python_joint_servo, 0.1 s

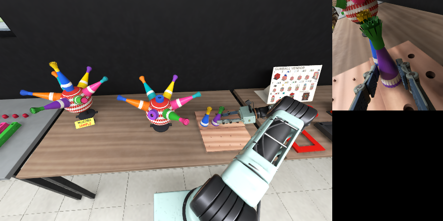R joints 54 73 6 57 42 96 -139, 498 -261 52, 23 87 -44, 96 -27 -1, 42. Torso joints 342. Base. Camera 1 129 661, 70 -5 -71, -7 -100 0
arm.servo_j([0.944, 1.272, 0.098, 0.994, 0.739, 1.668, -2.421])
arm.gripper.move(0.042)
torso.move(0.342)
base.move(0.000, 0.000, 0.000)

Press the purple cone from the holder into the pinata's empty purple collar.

arm.servo_j([0.945, 1.202, 0.102, 1.045, 0.731, 1.658, -2.429])
arm.gripper.move(0.040)
